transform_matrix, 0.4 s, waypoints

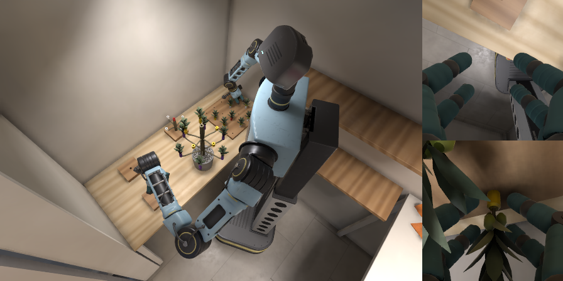R 260 -574 39, -32 -28 -91, 66 -75 0, 25, tips 19 -20 131, 19 21 131, -19 21 131, -19 -21 131. L 430 244 244, 0 0 -100, 0 -100 0, 39, tips 19 28 131, 19 -28 131, -19 -28 131, -19 28 131. Base. Camera 101 551 1201, 17 -53 -83, -95 -31 1
right matrix: 0.676 0.664 -0.318 0.260 0.601 -0.748 -0.282 -0.574 -0.425 -0.001 -0.905 0.039; gripper: 0.025; thumb: 0.019 -0.020 0.131; index: 0.019 0.021 0.131; middle: -0.019 0.021 0.131; ring: -0.019 -0.021 0.131
left matrix: 1.000 0.000 -0.002 0.430 0.000 -1.000 0.000 0.244 -0.002 0.000 -1.000 0.244; gripper: 0.039; thumb: 0.019 0.028 0.131; index: 0.019 -0.028 0.131; middle: -0.019 -0.028 0.131; ring: -0.019 0.028 0.131
base: 0.000 0.000 0.000

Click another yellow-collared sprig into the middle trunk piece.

right matrix: 0.680 0.662 -0.316 0.260 0.600 -0.750 -0.279 -0.574 -0.421 0.000 -0.907 0.039; gripper: 0.011; thumb: 0.019 -0.012 0.131; index: 0.019 0.014 0.131; middle: -0.019 0.013 0.131; ring: -0.019 -0.014 0.131
left matrix: 1.000 0.000 -0.001 0.430 0.000 -1.000 0.000 0.244 -0.001 0.000 -1.000 0.244; index: 0.019 -0.028 0.132; middle: -0.019 -0.028 0.132
